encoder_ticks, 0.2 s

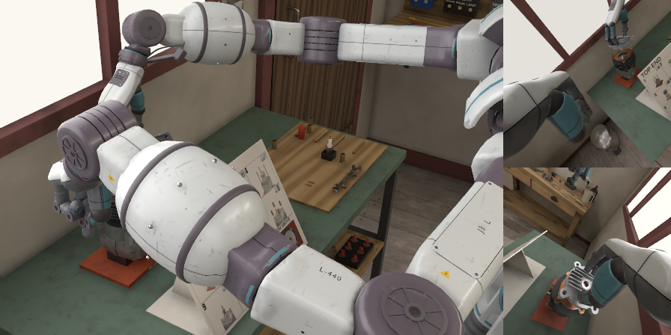R joints 90 17 -69 63 95 -70 -37, 830 66 329, -1 0 -100, 21 98 0, 47, tips 21 23 153, 29 90 154, 6 91 155. L joints 78 74 -54 97 92 -68 -10, 678 474 405, 0 0 -100, -87 50 0, 0, tips 30 -55 100, 26 -61 154, 8 -55 93. Torso joints 548. Base. Camera 178 1207 1038, 25 -82 -51, -95 -31 3
3077,2246,1259,2769,3123,1250,1627,47,21,23,153,29,90,154,6,91,155,2940,2893,1438,3155,3090,1273,1935,0,30,-55,100,26,-61,154,8,-55,93,548,0,0,2048

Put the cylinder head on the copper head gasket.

3065,2235,1255,2752,3118,1262,1602,32,24,55,145,29,69,149,6,79,151,2941,2895,1439,3158,3090,1274,1938,0,30,-55,100,26,-60,154,8,-55,93,548,0,0,2048
